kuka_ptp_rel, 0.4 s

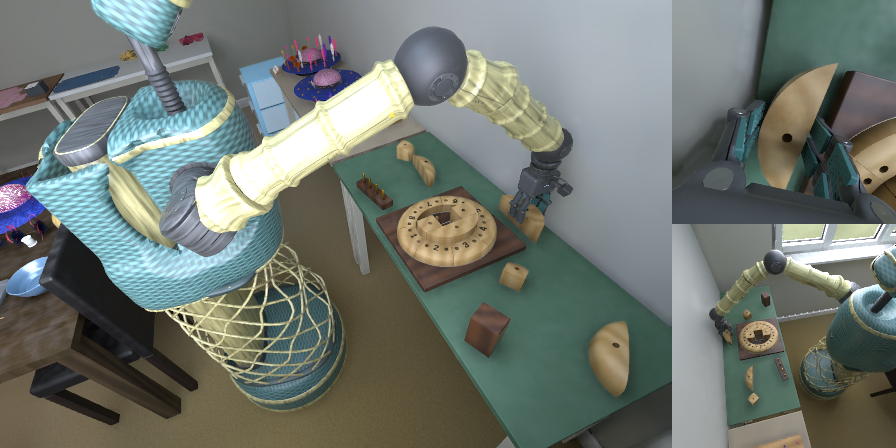R joints 118 3 14 73 -18 -48 99, 912 -141 53, 0 0 -100, -99 -13 0, 59. Torso joints 579. Base. Camera 335 -764 803, 1 71 -71, 97 -17 -15

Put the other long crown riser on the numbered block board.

PTP_REL {A1 -0.09, A2 0.01, A3 0.02, A4 -0.11, A5 0.01, A6 -0.04, A7 -0.05}
GRIP(41.7)
